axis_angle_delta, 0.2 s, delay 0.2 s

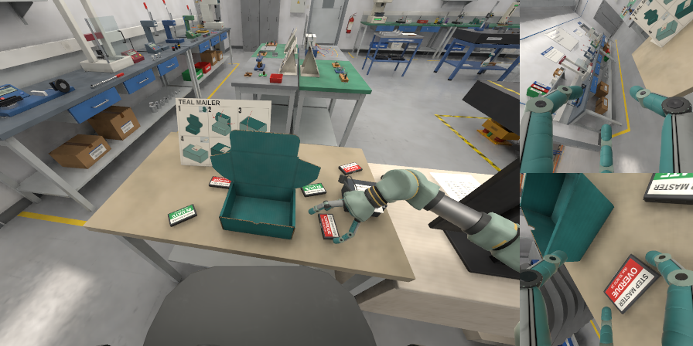R 411 -222 52, 2 65 -76, -3 -76 -65, 125, tips 0 -70 147, 61 35 147, -61 35 147. L 216 597 339, 97 15 -18, 7 -92 -39, 77, tips 0 47 147, 40 -23 147, -40 -23 147. Base. Head 0 45. Camera 105 0 579, 71 0 -71, 0 -100 0

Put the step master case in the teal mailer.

right position: 0.0 -0.1 -1.6; rotation: -0.79 -0.32 -0.52 0.1; gripper: 12.5; thumb: 0.0 0.1 0.0; index: 0.0 0.0 0.0; middle: 0.0 0.0 0.0
left position: 0.0 0.0 0.0; rotation: -0.73 0.68 0.06 0.1; gripper: 7.8; thumb: 0.0 0.0 0.0; index: 0.0 0.0 0.0; middle: 0.0 0.0 0.0
base: 0.0 0.0 0.0
head: 0.1 0.0
